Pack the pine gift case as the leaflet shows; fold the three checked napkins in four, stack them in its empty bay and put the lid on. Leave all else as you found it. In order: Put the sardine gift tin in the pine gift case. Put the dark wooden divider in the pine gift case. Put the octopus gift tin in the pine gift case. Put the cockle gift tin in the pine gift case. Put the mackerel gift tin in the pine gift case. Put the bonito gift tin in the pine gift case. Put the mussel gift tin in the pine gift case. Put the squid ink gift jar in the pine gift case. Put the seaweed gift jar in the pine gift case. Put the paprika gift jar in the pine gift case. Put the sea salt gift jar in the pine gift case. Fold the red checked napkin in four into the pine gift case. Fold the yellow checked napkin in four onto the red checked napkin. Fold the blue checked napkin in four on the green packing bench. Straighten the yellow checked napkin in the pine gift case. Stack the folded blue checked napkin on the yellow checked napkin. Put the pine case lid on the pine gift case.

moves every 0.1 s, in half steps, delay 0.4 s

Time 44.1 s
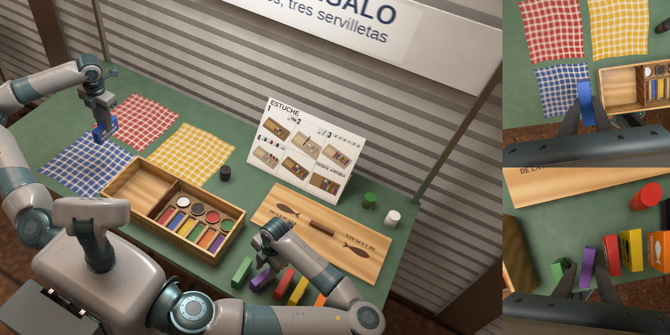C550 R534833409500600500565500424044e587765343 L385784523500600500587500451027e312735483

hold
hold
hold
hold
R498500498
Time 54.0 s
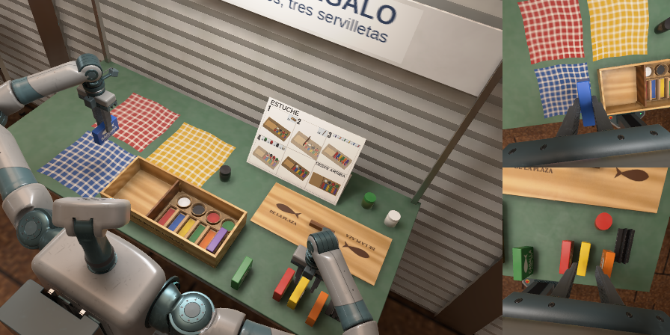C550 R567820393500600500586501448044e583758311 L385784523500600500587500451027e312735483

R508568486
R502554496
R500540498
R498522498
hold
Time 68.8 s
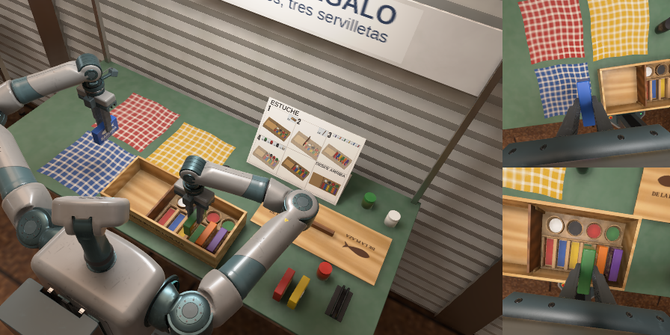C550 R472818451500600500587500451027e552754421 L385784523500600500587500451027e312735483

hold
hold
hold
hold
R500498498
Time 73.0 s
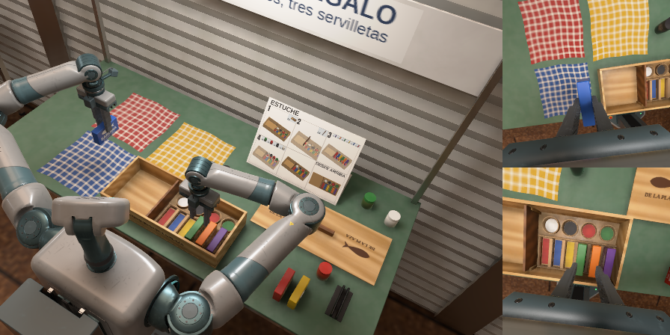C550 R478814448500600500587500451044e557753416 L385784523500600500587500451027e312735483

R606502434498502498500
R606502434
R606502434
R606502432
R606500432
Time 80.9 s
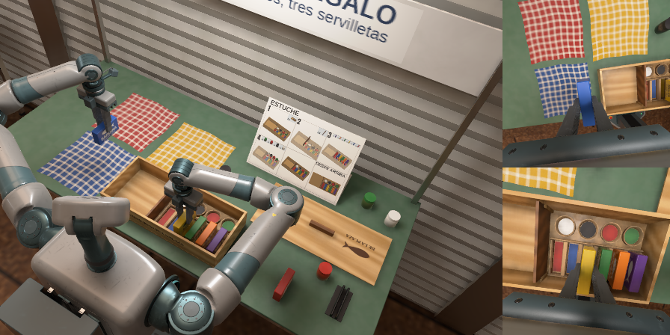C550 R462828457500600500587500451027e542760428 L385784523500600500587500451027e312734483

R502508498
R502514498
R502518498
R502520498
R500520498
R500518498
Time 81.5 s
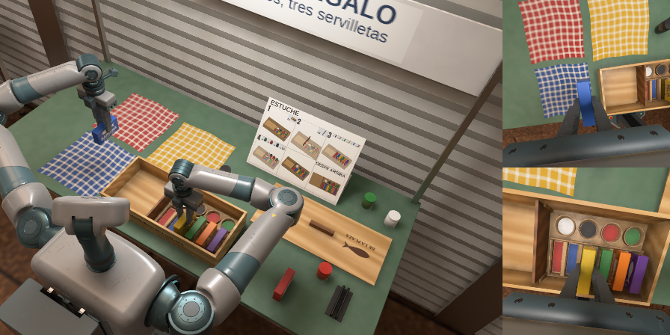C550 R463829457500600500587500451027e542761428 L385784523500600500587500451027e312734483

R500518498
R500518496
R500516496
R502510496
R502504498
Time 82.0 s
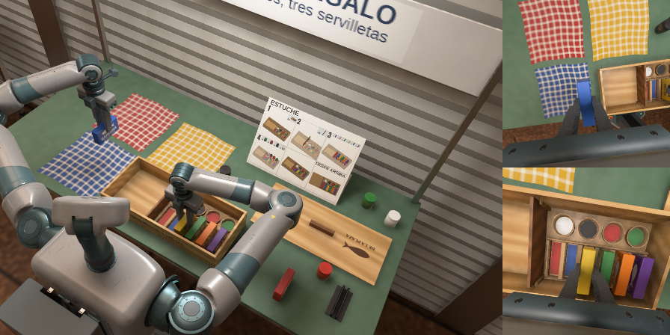C550 R463833457500600500587500451027e542764428 L385784523500600500587500451027e312734483

hold
hold
hold
R500498496500500500510
R500498496500500500506
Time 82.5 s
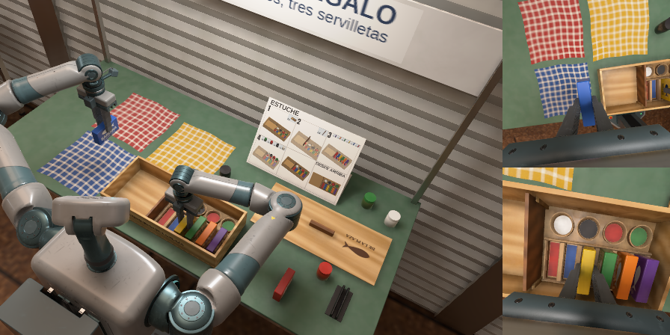C550 R463836457500600500587500451027e542766428 L385784523500600500587500451027e312734483

hold
hold
hold
hold
R500490498
R500478498
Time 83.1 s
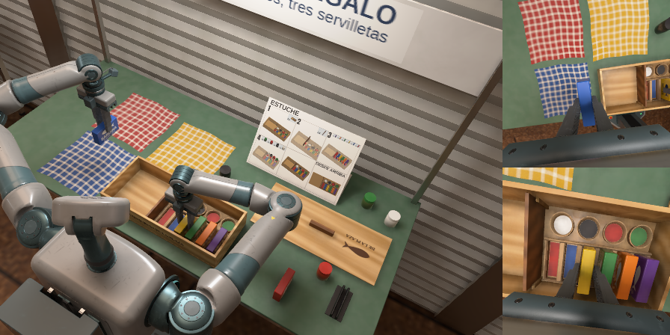C550 R463836457500600500587500451033e542766428 L385784523500600500587500451027e312734483

R500458498
R500442498
R500428498
R502420496500500500511
R508416492
R520422484
R544442470
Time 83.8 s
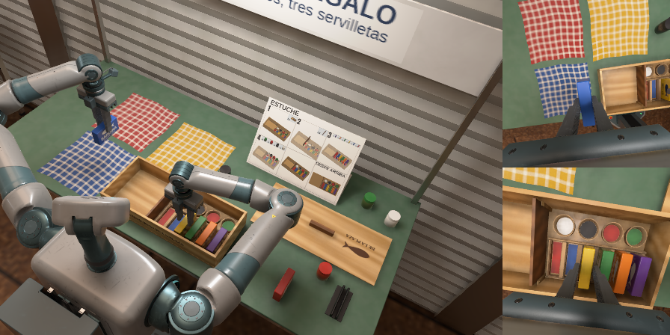C550 R463830457500600500587500451033e542763428 L385784523500600500587500451027e312734483

R570466454
R590484442500502500500
R600496436
R604500434
R604502434
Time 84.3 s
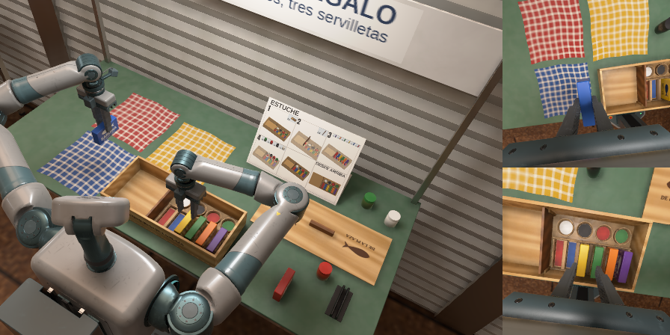C550 R465816456500600500587500451044e545753426 L385784523500600500587500451027e312734483

R602502434e582504396
R602502434e578504390
R604502432e572502384
R604502432
R604502434500502500500
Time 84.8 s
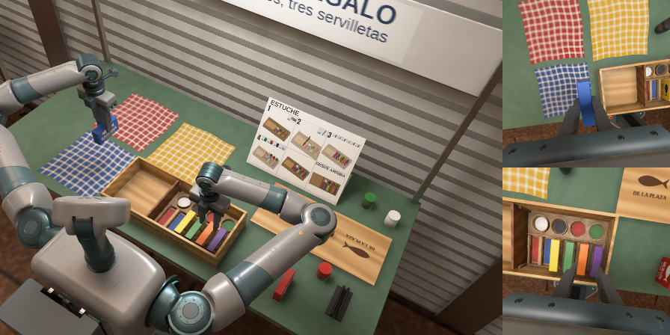C550 R487814443500600501587501451044e563753410 L385784523500600500587500451027e312734483

R604502434
R604502434
R604502432498502498500
R604502434
R604502434
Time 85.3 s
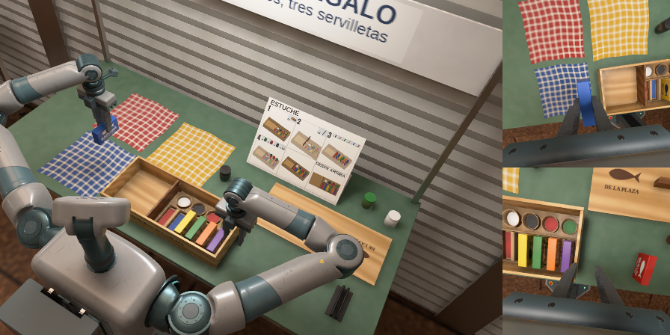C550 R508815430499600501587501450044e578754385 L385784523500600500587500451027e312735483

R604502434
R602502434
R600510434500502500500
R594520438
R574544452
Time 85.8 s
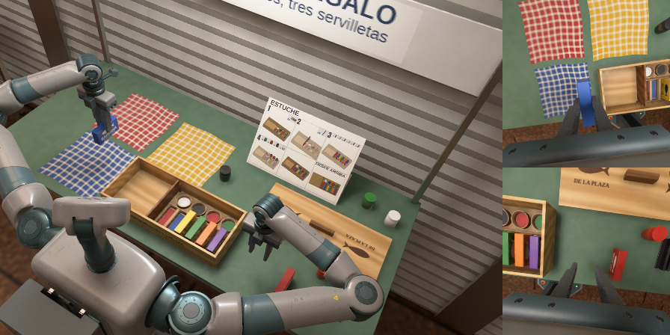C550 R530816417500600500586500450044e586756357 L385784523500600500587500451027e312735483

R552564466
R528574480500500498500e496518468
R514572490
R504566496
R500560496
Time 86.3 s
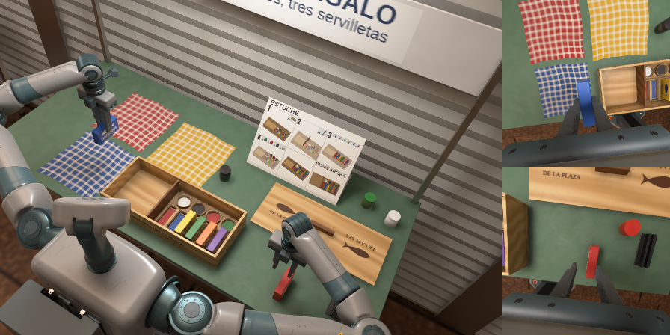C550 R549820405499600500586501449044e587759331 L385784523500600500587500451027e312735483

R500548498
R498536498
R500520498
hold
hold
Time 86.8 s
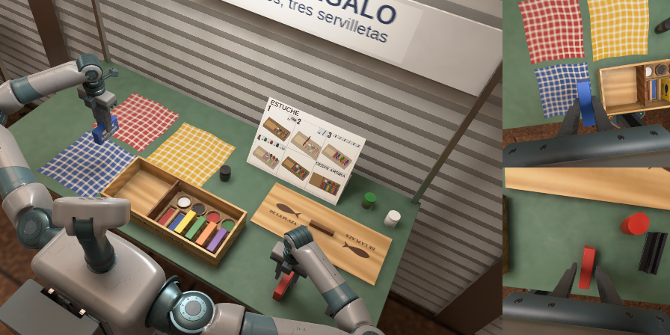C550 R551835404500600500586500449044e587763326 L385784523500600500587500451027e312735483

hold
R498498498500500500493
hold
R498498498500500500493
hold
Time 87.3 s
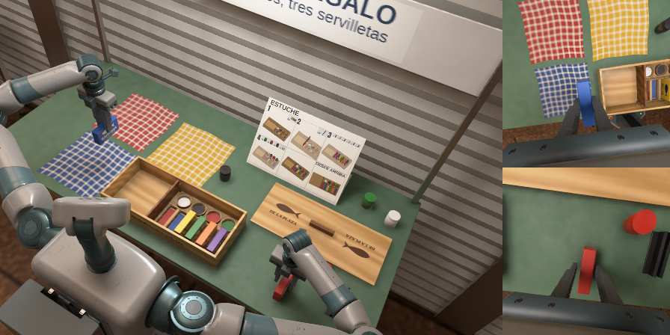C550 R551838404500600500586500449044e586764326 L385784523500600500587500451027e312735483

R500500498500500500493
hold
R500500500500500500493
hold
hold
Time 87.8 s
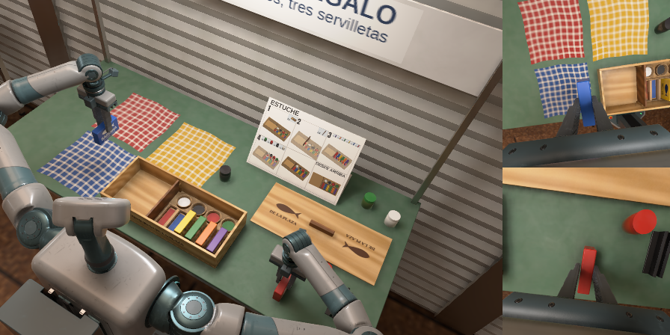C550 R551838404500600500586500449027e586764326 L385784523500600500587500451027e312735483

hold
L506500492
L514502484
L528508472
L540514460
L556520444
L568526432
L580528424
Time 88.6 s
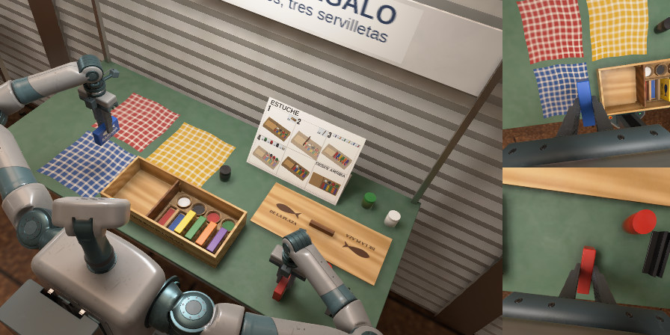C550 R551838404500600500586500449027e586764327 L386785522500600500587500451027e312735483

L584530420
L586532418
L584532416
L584532416e572480532
L586532416e580478532
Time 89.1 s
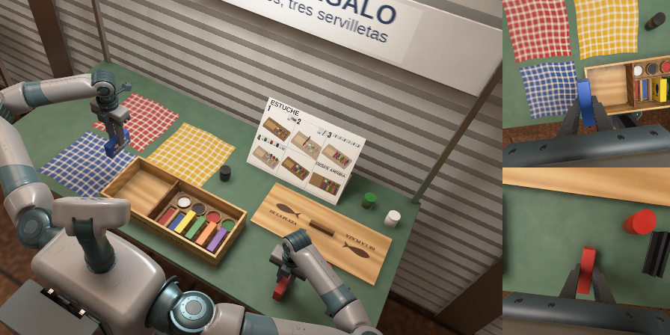C550 R551838404500600500586500449027e586764327 L399790510500600501587500451027e317734486

L586532416e588478532
L586532416e596482532
L586532418
R498500498 L584532418
L584532418
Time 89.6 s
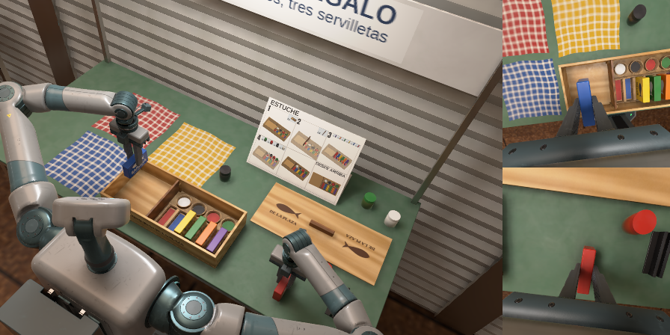C550 R551838404500600500586500449027e586764327 L417797494500600501587501451027e331730493

L586532418
L586532418e626492516
L582534420e626496512
L570548432e614508508
L556562446
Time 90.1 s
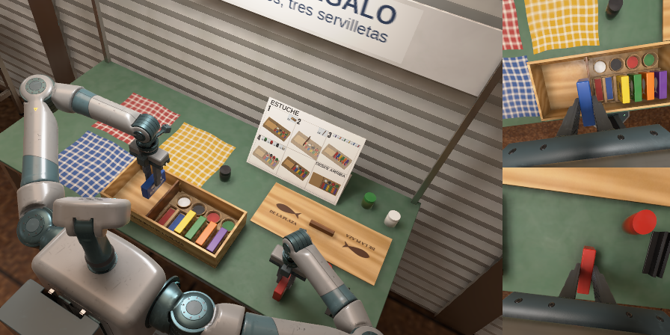C550 R551838404500600500586500449027e586765327 L435804478500600500587501451027e351727499

L536568466
L520566482
L506560494
L500556496
L498546498
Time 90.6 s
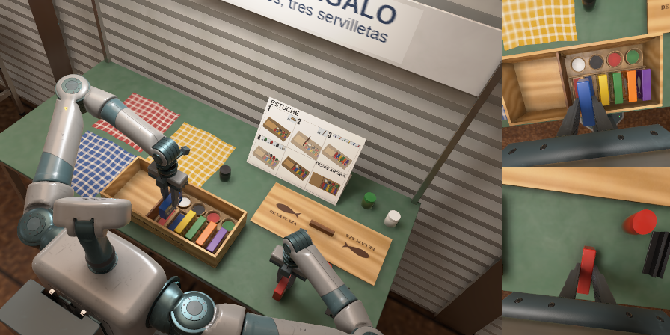C550 R551838404499600500586501449027e586764327 L451814464500600500587501451027e376727502

L498536498
L498520500
hold
hold
hold
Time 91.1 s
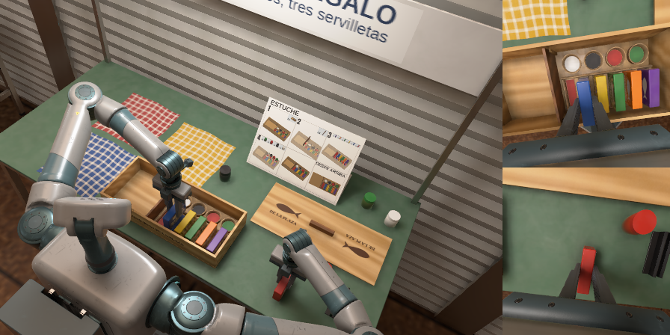C550 R551838404500600500586500449027e586765327 L453826462500600500587500451027e382735504

L498498498
hold
L496498498
L496498500
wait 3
L496504500
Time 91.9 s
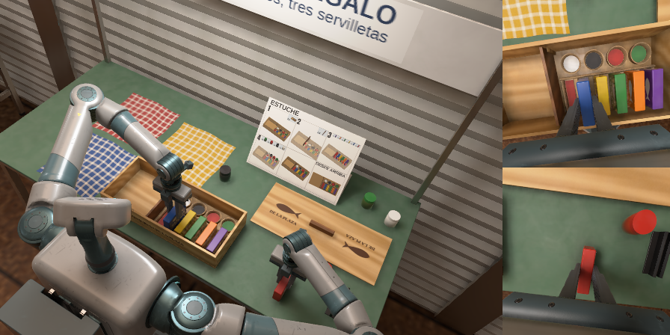C550 R551838404500600500586500449027e586764326 L453828462500600500587500451027e383737505

L496510500
L496516500
L496518500
L496518500
L498520498
L498520498
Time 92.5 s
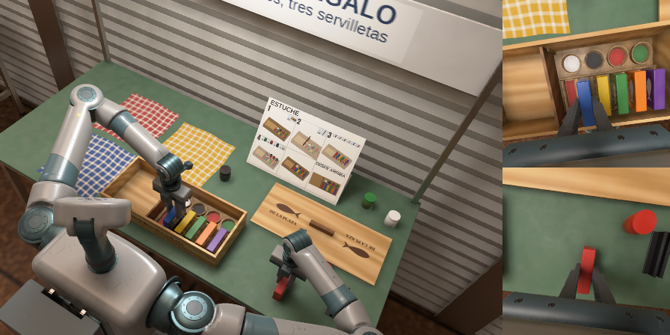C550 R551838404500600500586500449027e586764327 L452829463500600500587500451027e382738505

L498520498500502500500
L498518500
L498516500e506508500
hold
hold
